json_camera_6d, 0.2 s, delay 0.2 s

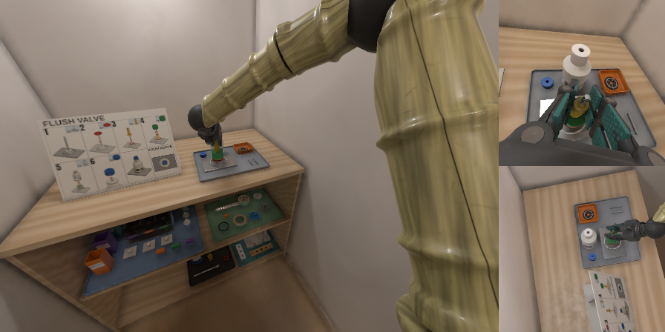R -154 -120 771, 1 15 99, 100 1 -1, 23. Base. Camera 450, 0 -84 -54
{"arm": {"position": [-0.154, -0.120, 0.771], "rotation": [0.007, -0.989, 0.150, 1.000, 0.005, -0.011], "gripper": 0.023}, "base": [0.000, 0.000, 0.000]}

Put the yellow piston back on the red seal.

{"arm": {"position": [-0.153, -0.119, 0.771], "rotation": [0.007, -0.989, 0.151, 1.000, 0.006, -0.011], "gripper": 0.063}, "base": [0.000, 0.000, 0.000]}
